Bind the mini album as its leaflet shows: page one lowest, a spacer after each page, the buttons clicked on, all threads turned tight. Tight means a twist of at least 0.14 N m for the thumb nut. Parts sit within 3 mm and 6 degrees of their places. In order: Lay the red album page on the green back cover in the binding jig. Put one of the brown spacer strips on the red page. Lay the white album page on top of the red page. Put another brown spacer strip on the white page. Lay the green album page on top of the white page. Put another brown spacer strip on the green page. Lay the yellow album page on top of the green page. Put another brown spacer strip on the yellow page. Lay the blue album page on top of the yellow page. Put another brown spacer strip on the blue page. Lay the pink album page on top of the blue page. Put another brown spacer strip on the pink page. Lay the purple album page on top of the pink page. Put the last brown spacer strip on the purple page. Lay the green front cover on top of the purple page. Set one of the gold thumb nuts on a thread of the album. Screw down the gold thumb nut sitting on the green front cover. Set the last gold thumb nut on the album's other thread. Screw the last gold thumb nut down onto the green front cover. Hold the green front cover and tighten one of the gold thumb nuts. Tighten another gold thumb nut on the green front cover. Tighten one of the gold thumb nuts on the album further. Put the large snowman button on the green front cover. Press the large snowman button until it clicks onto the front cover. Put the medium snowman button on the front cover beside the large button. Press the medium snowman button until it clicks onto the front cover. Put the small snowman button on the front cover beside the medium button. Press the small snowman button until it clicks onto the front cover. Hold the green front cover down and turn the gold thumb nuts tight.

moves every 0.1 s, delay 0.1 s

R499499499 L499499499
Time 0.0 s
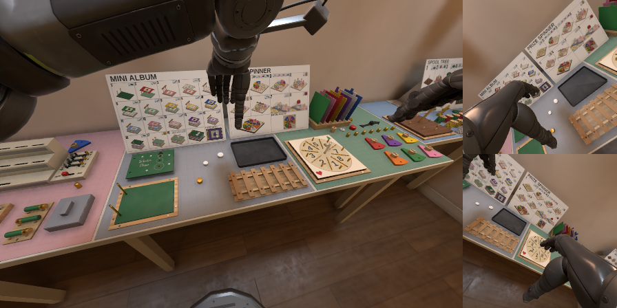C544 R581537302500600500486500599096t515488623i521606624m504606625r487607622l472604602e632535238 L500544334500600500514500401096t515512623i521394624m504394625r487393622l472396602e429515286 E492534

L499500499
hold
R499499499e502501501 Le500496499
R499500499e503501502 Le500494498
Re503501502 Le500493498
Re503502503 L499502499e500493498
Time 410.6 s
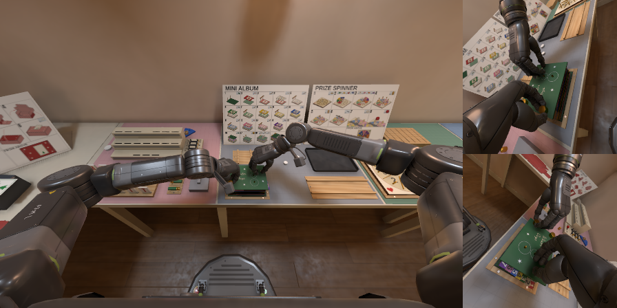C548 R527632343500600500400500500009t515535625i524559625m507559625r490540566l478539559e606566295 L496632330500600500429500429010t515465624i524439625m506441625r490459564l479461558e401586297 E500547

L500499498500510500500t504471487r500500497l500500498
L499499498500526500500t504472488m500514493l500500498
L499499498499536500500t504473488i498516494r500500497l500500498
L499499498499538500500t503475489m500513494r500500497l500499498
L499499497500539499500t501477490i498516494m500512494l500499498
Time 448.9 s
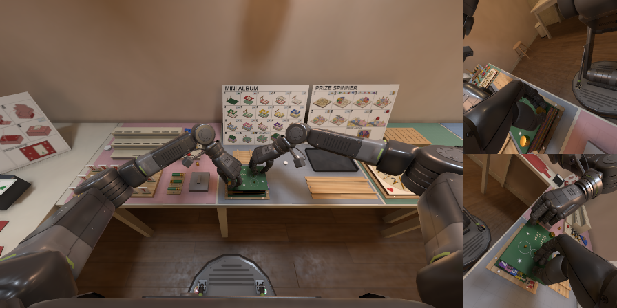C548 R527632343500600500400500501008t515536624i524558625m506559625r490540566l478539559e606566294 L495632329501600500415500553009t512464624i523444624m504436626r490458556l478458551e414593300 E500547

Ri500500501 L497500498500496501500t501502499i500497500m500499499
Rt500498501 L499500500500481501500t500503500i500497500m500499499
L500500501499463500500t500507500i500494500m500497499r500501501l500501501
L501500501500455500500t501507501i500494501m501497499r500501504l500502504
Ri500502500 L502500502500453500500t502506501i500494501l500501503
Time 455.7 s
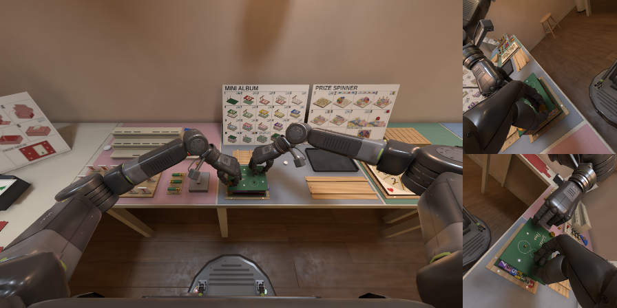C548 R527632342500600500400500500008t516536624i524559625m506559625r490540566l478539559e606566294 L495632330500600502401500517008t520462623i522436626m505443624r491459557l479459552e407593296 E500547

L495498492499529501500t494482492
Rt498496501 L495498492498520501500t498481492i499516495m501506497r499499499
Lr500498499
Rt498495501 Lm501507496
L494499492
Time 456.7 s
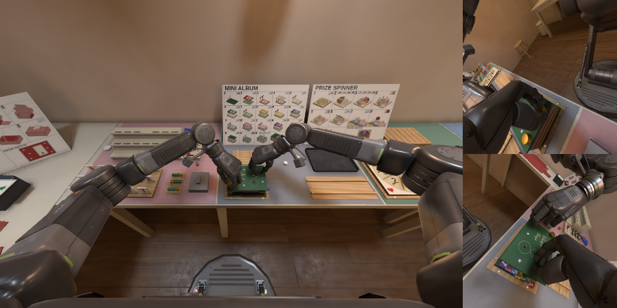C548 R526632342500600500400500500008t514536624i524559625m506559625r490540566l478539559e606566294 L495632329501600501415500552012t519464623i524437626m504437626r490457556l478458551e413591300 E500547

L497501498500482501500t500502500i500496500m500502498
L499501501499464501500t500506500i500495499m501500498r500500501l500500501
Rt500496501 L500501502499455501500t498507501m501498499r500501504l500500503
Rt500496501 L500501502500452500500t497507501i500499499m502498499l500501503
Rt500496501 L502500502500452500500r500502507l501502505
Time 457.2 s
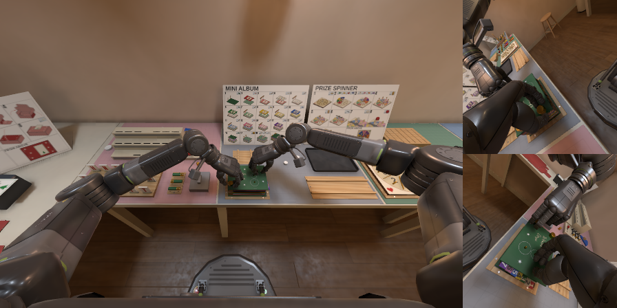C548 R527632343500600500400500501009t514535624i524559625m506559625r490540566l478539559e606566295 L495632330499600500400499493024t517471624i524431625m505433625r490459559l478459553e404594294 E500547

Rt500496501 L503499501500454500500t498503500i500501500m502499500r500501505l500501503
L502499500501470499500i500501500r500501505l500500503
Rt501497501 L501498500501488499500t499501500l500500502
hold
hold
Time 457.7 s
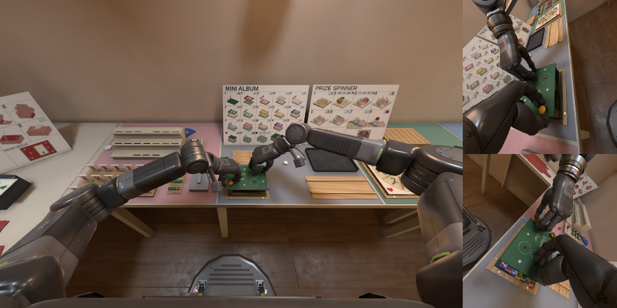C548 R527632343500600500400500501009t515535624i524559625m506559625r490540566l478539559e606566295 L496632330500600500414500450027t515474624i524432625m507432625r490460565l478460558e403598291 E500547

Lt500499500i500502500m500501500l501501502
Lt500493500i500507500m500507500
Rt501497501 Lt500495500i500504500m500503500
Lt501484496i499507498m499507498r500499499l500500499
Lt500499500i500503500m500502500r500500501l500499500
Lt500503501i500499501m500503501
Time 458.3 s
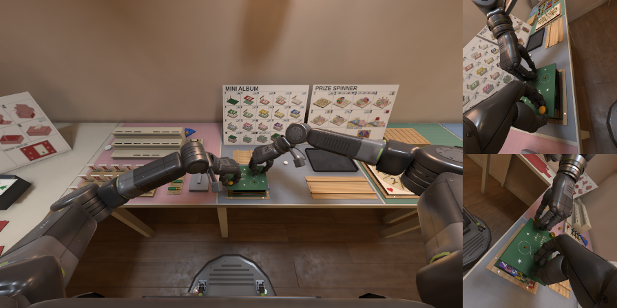C548 R527632343500600500400500501009t515535624i524559625m506559625r490540566l478539559e606566295 L496632330500600500413500450015t515467624i524438625m506437624r490460565l479461560e403598291 E500547

Lm500502502r500500501l500500501
L500500500t500496499i499503499m500501500
Rt501497501 Lt502477492i498512496m499508496r500500498l500500498
Lt504464483i497520492m499515491r500500497
L500499499500501500500t504468485i497517493m499513493l501500497
Rt501498501 L500499499500511500500i497518493m500512494r500500497l501499497
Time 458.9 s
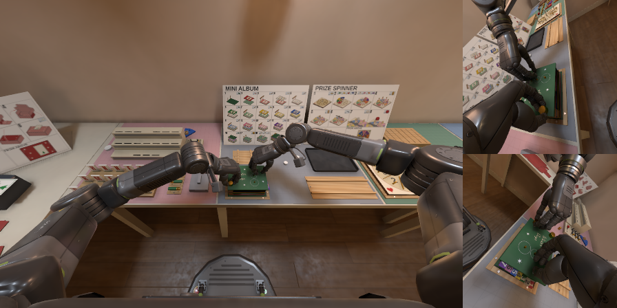C548 R527632343500600500400500501009t515535624i524559625m506559625r490540566l478539559e606566295 L496632330500600500413500450009t514465623i524439625m506443624r490460564l479460558e403598291 E500547

L500499498500522500500t505472488i497517493m500511495r500500497
L499498497500528500500t503478491i498515495m500508497l500500498
L499498496500529500500t502476490i498517494m500508496r500500497l500500498
Rt499498500 L499499495500529500500t500476489i497519493l500500498
L498499495499529500500t499474489i497521492m500510495r500500497l500499498
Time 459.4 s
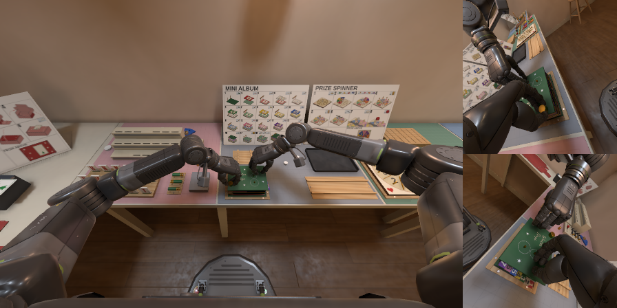C548 R527632343500600500400500501008t516536625i524559625m506559625r490540566l478539559e606566295 L496632330500600501401500485009t518464623i524437626m505443624r491460561l479460555e403594293 E500547

L498498494499530500500t497477490i496521492m500509496l500499498
Rt499497501 L497498493499530500500t496479491r499499498l500499498
L497498493499530500500t495481492i496518494m501507497
L496498493499529501500t494484494i497517495m501505498l500499499
Ri500499500 L496498492499520501500t497484494i497516495m501504498r500499499
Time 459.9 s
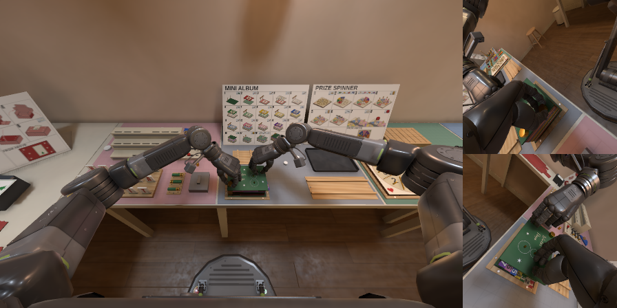C548 R527632342500600500400500500008t516536624i524559625m506559625r490540566l478539559e606566294 L495632330501600501407500537006t520461623i524436626m504446623r490459557l478459552e410591298 E500547

Rt498496501 Lt499486495i497515495m501502498
Rt498496501 Lt498489496i498514496m501500500r500498499
Lt498491497i498513496m501499500
Lt498493498i498510497
Rt498496501 Lt499497499i499504499r500501500
L495499491t500500499i500499500m500499500
Rt497496501 Lt500501500
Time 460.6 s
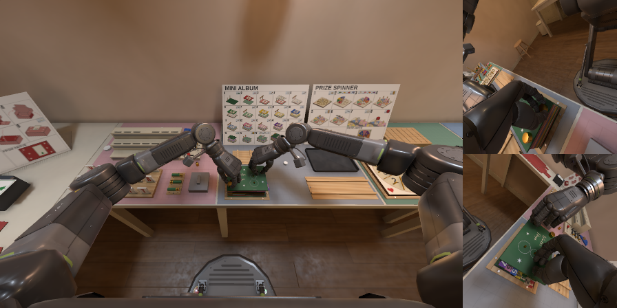C548 R526632342500600500400500500007t516536624i524558625m506559625r490540566l478539559e605566294 L495632330501600502414500552007t519462623i525434627m505447623r490458556l478458551e413590300 E500547

Ri501500501 Lt500502500i500499500m500498500
Lt500502500i499498499m500497499
Ri500501500 Lt499505500i499496499m500493500r500500501l500500501
Lt498509501i499496499m501487501r500502503l500502503
Lt497508501i499499499m503485502r500501506l501503504
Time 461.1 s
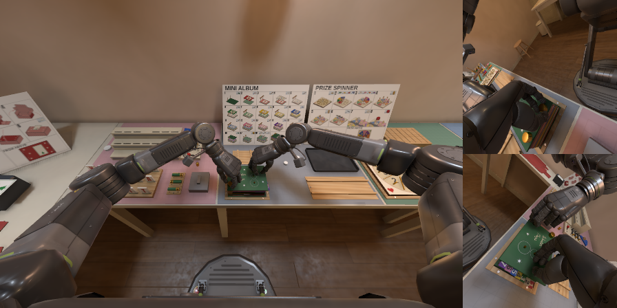C548 R526632342500600500400500501008t515535625i524557625m506559625r490540566l478539559e606566294 L495632330501600501414500552013t519465623i524431626m503444623r490459556l478458551e413590300 E500547

Lt497506501i500502499m504485503r500501504l500501504
Lm504484504r500500503l500500502
Lt499502500i500503499m505483504r500500502l500500502
L498501489498501501500i499504500m505482505r500500502
L498501489m505481505r500500502l500500502
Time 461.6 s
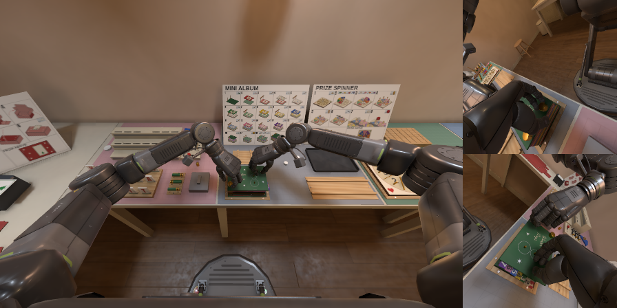C548 R527632342500600500400500500008t515535624i524558625m506559625r490540566l478539559e606566294 L495631330501600502414500551025t516473624i524429626m505439622r490460562l478460556e413590300 E500547

L498500489498501501500i499505499m506480505r500500502
L498497488498501501500i499506499m507479505r500500502l500500502
R500503498 L498494488498501500500i499507498m507478505r500500502
R500494498 L499486488498501500500m507478505l501501501
R500483498 L498480498i500501500m498504500
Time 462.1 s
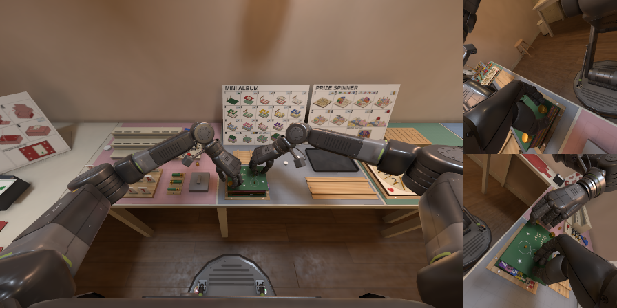C548 R527632342501600500400501500009t513535625i524558625m506559625r490540566l478539559e606566294 L494630328501600501414500550033t516474624i523435625m511419627r490460566l478460559e412589301 E500547

R500483501t501500500 L499485501i500497501m495513498
R500492501t502502499 Lm495514498
Rt502503499
Lm499504499
hold
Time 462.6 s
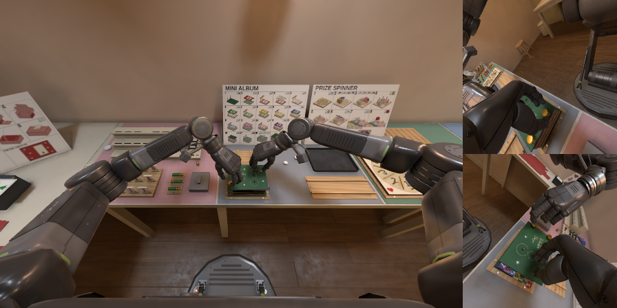C548 R527627342500600500400500500009t515535624i524558625m506559625r490540566l478539559e607564294 L494625329500600500414500550028t515474624i523432625m506431626r490460566l479461559e412588302 E500547

hold
R499493499 L478496503500492500500t500506500i500494500m500494500
R502486499500501500500 L455494507500484500500t500509500i500491500m500491500
R515479499500511500500 L445492508500481500500
R531476499500521500500e528483474 L446492507500481500500
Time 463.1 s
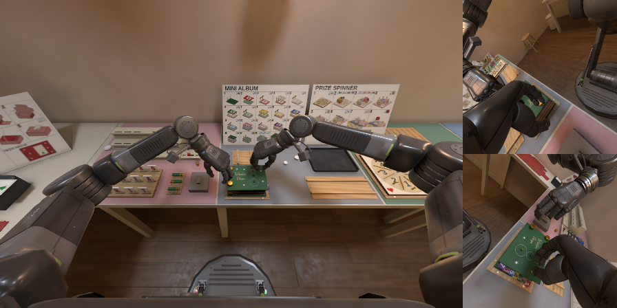C548 R528624342500600500400500503008t515535624i524559625m506559625r490540566l478539559e607563294 L482623331500600500407500536040t515481624i523426625m506426625r490460566l479461559e403587297 E500547

R540475499501526500500e531481468 L448492507500481500500
R541475500501527500500e527483468 L449493507500481500500
R540475500500527500500e524486467 L448493508500481500500e466486472
R536476500500524500500e520488469 L448492509499482500500
R523485500500515500500 L447492509500481500500
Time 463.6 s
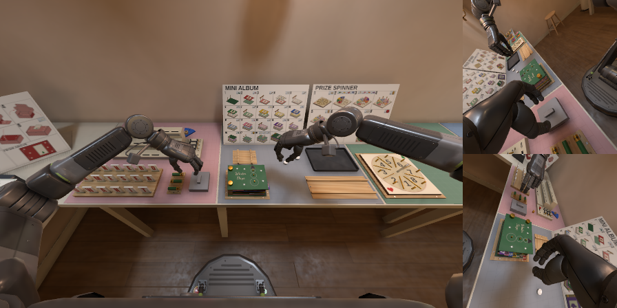C548 R549610343500600501413500550008t515535624i524559625m506559625r490540566l478539559e622554278 L453619336500600500400500501045t515483624i523424625m506423625r490460566l479461559e382582282 E500547

L447493508500481500500
R500499499499501500500 L447493508500481501500
L447492508500482501500
L448492508500482500500
L449493508500481500500
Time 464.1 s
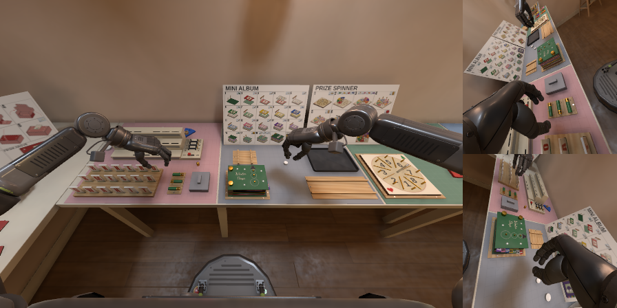C548 R553608343500600500418500557008t515535624i524559625m506559625r490540566l478539559e626552273 L422615341500600500407500463045t515483624i523424625m506423625r490460566l479461559e368572264 E500547

L448492508500481500500
L448492508500482500500
L448492508500481501500
L448492508500481501500
L448492508500481501500
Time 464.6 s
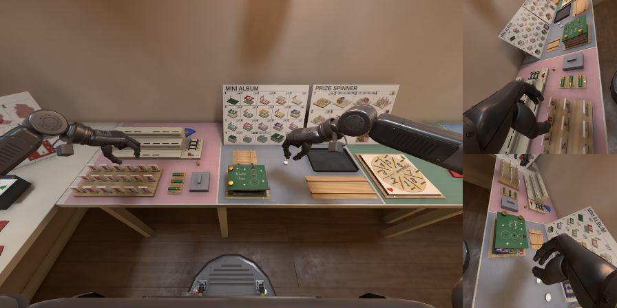C548 R553608343500600500418500557008t515535624i524559625m506559625r490540566l478539559e626553273 L396612345500600500424500435045t515483624i523424625m506423625r490460566l479461559e364567257 E500547

L448492509500481500500
L449492509500482500500e498491498
L453493507500483501500e499494499
L471495504500489501500e500499499
Le500499500
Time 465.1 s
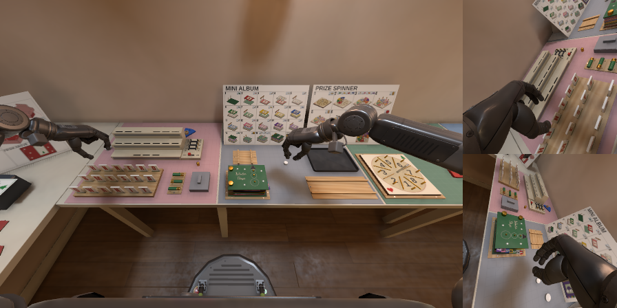C548 R553608343500600500418500557008t515535624i524559625m506559625r490540566l478539559e626553273 L370608350500600500449500414045t515483624i523424625m506423625r490460566l479461559e363564254 E500547

hold
hold
L501498499
hold
R501499500
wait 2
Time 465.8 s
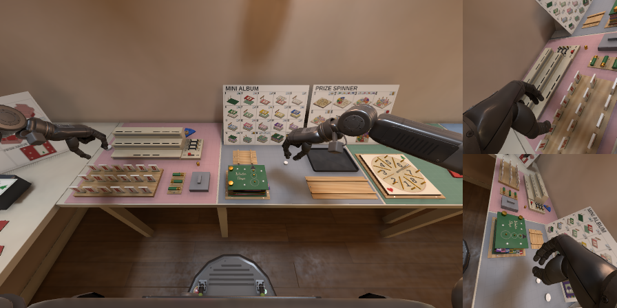C548 R554608343500600500418500557008t515535624i524559625m506559625r490540566l478539559e626553273 L369608350500600500450500413045t515483624i523424625m506423625r490460566l479461559e363563254 E500547

hold
B502503500
B509511500
B518522500
B526533500
B532541499
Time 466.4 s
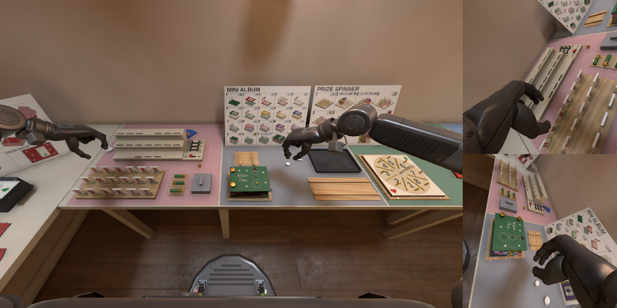C548 R553608344499600500418499557008t515535624i524559625m506559625r490540566l478539559e621553277 L368607350499600500450500413045t515483624i523424625m506423625r490460566l479461559e359564258 E500547

B535545499
B535546499
B533542499
B528536499
B521527500
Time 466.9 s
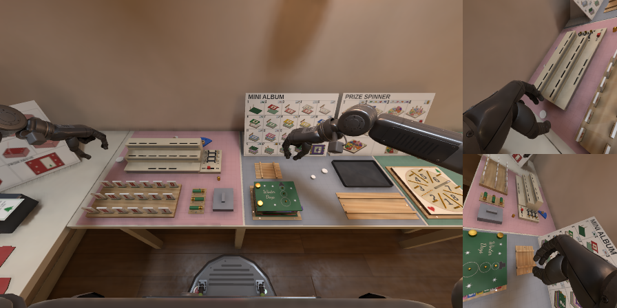C548 R554608343500600500418500557008t515535624i524559625m506559625r490540566l478539559e625552273 L369609350500600499450500413045t515483624i523424625m506423625r490460566l479461559e363563255 E500547

B513516500
R503499497
hold
hold
hold
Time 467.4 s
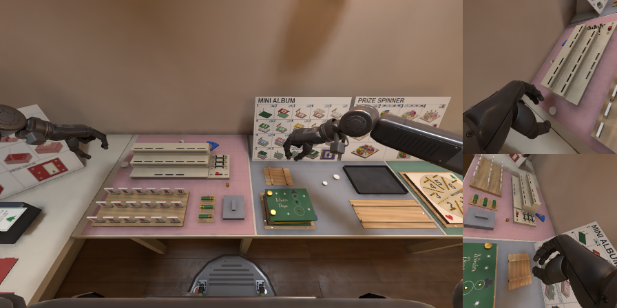C548 R554608342500600500418500557008t515535624i524559625m506559625r490540566l478539559e627553271 L370608349500600500450499414045t515483624i523424625m506423625r490460566l479461559e364563253 E500547

hold
hold
hold
hold
hold
